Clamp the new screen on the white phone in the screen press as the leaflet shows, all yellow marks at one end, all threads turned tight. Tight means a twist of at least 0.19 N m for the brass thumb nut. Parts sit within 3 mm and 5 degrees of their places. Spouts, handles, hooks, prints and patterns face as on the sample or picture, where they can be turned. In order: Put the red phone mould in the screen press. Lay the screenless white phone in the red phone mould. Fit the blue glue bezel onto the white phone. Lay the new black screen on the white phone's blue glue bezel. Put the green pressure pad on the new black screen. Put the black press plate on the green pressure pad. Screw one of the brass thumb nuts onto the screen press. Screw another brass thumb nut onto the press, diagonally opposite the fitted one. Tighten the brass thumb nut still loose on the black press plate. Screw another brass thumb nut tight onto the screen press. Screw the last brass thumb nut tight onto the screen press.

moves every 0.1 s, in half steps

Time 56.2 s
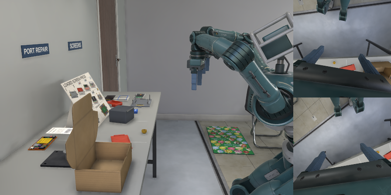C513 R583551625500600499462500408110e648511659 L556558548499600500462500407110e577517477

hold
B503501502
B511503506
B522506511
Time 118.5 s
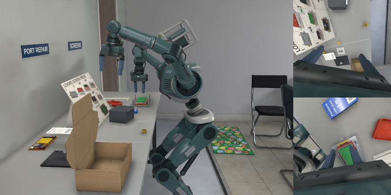C513 R487598705500600500406500535045e486528778 L456544574487599499582510444110e531520574

B508531500
B509533500
B509534500
B509535500
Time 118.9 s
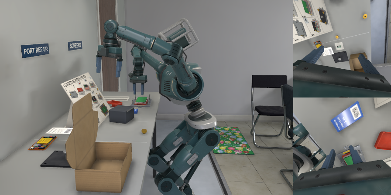C513 R486598688500600500406500535045e484528764 L454544558487599500582510444110e530520560

B510536500
B510537500
B510538500
B510539500
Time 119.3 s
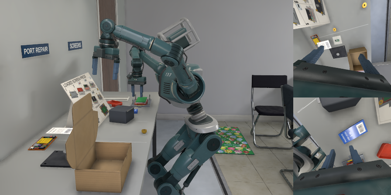C513 R484598674500600500406500535045e483528748 L453544543487599500582510444110e528520544

B511541500
B511541500
B511541500
B511541500
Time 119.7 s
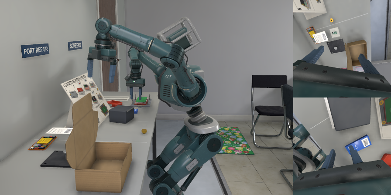C513 R482598654500600500406500535045e481528730 L451544523487599499582510444110e526520526

B511542500
B511541500
B511541500
B511542500
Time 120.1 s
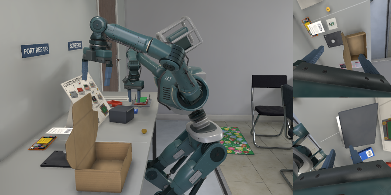C513 R481598636500600500406500535045e479528712 L449544505487599499582510444110e524520508

B511542500
B511541500
B511541500
B510540500
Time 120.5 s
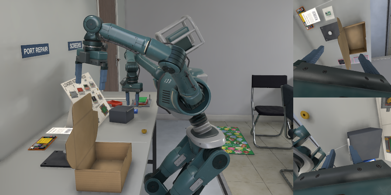C513 R479598618500600500406500535045e477528694 L447544487487599500582510444110e523520490

B510540500
B511540500
B511538500
B510537500
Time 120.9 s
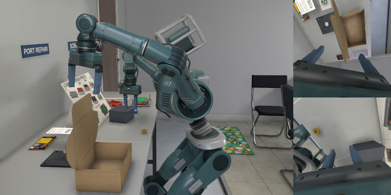C513 R477598601500600500406500535045e475528677 L446544470487599500582510444110e521520472

B509536500
B509535500
B509535500
B509533500
